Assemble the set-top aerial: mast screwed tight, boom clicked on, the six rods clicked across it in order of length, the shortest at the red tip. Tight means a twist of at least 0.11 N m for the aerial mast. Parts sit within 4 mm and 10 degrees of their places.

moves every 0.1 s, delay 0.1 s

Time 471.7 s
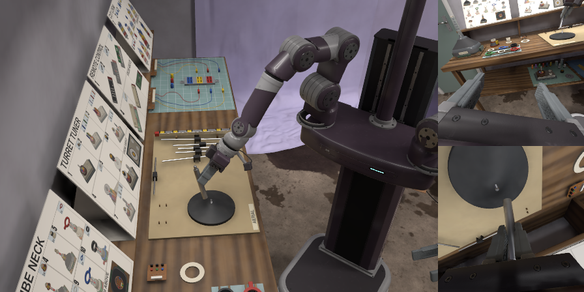C537 R484734519441579484497478403017e557635549 L637740438403522488496536593094e697658442

R509498500509480513500
R512499499508478513500
R514500498506478513500
R514501498504482511500e494499500 Le500500501
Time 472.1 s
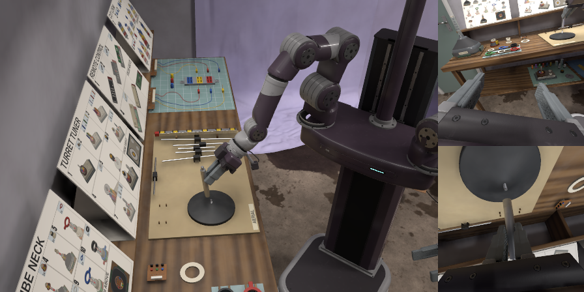C537 R489734518432569475529493404017e557633549 L637740438403522488496536593094e697658441

R512501499503487507500
R507501500501492504500
hold
hold
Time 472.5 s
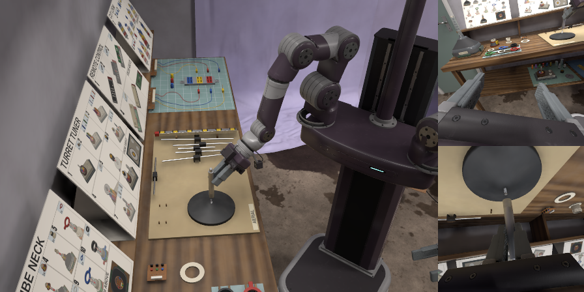C537 R493734518431563465545500411017e556634550 L637740438403522488496536593094e697659442

R499499501
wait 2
R499499502
hold
R499500501
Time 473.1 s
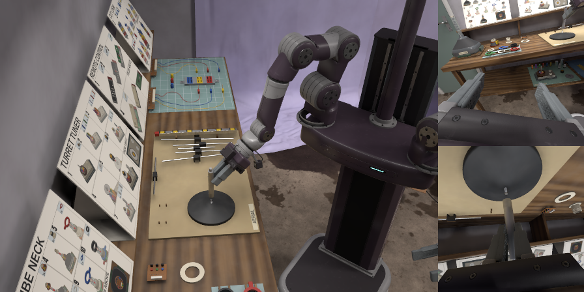C537 R493734518431563465545500411017e556634550 L637740438403522488496536593094e696658442

hold
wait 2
R500502500
R501505500
R501505500
